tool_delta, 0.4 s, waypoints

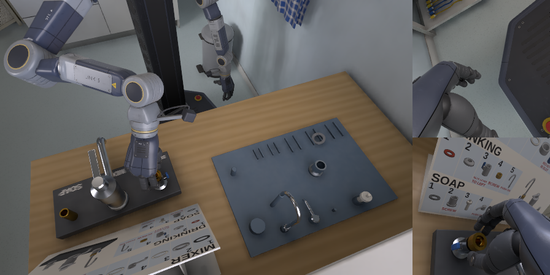R -137 593 230, -1 100 1, -13 0 -99, 34, tips 15 22 125, 24 71 126, 6 71 125, -10 40 60, -22 39 54. L 76 1070 942, -28 87 40, -50 -49 72, 96, tips 15 12 123, 21 -106 124, 4 -106 125, -13 -107 122, -28 -104 102. Base. Camera 1505, 0 86 50, 100 0 0

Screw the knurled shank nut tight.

R500500500500501415499t500500500i499500500m500501500r500500503l501500503 L500500500 B500500500
